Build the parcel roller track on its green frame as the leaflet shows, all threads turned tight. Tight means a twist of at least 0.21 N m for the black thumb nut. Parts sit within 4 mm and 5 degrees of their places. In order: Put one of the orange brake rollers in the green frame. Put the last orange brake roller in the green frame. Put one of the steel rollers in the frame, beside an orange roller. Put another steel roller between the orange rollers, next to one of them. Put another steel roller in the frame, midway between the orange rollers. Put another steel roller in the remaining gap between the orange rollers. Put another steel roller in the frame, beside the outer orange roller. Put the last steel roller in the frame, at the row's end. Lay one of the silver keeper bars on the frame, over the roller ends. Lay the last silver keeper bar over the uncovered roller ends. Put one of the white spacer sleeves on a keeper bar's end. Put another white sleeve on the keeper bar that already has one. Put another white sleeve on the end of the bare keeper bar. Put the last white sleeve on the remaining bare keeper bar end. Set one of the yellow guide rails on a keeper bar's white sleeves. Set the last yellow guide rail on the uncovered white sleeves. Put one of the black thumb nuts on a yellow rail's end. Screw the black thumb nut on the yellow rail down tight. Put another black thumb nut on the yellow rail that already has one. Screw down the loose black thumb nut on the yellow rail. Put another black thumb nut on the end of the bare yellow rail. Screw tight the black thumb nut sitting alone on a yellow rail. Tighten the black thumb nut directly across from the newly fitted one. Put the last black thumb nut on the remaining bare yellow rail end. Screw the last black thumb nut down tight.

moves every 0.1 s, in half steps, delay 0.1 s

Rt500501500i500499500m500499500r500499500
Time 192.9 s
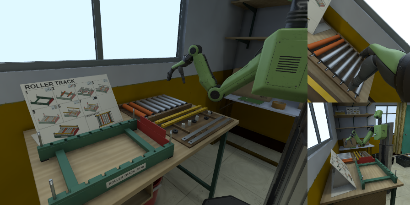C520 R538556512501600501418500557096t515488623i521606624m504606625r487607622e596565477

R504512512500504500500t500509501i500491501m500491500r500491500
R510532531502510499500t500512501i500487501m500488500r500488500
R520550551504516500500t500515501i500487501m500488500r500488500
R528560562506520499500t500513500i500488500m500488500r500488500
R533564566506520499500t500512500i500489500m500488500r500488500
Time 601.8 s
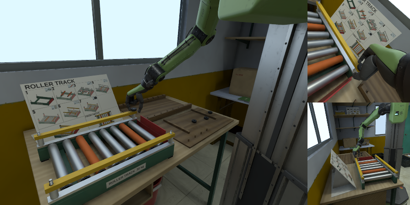C520 R478580437499600501406499533024t515520624i515574625m507543574r490541566e557487450

R505500513
R498502517
R496502522
R498504526i498499499
R503504523
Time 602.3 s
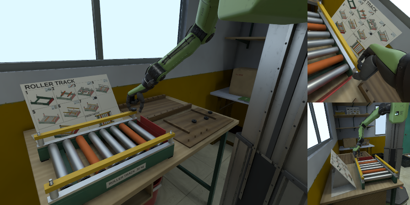C520 R479580439500600500405500532025t515520624i516575626m507543574r490541566e556485452

R506502520
R509502513i499496500
R511500508499500498500i500496500
R510498506i500495500
R509500504499500498500
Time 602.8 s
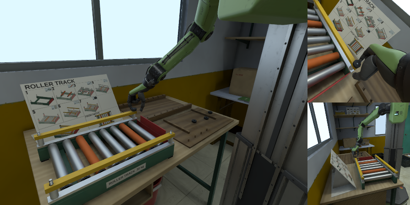C520 R480580443501600499405501532026t515520624i514577625m507543574r490541566e555482453

R511500503i500493499
R511500503501500497500i501492499
Ri501491499
R504498498i502492499
hold
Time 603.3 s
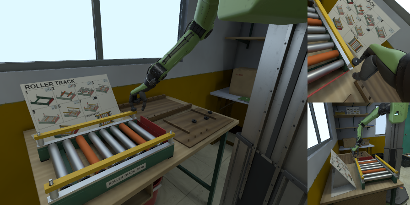C520 R482580444502600499405502532025t515520624i514576625m507543574r490541566e555480454

Ri502492499
hold
hold
R500496504i501492499
R495496512
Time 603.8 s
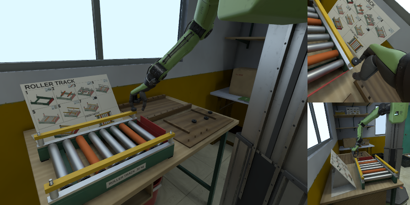C520 R482580445502600500405502532024t515519624i515574625m507543574r490541566e554480454

R483498507500500504500i501494500
R474500493501500506500i500500501
R476500476503500505500i500505501
R485500463502500504500i499506500
R498500458500500500500
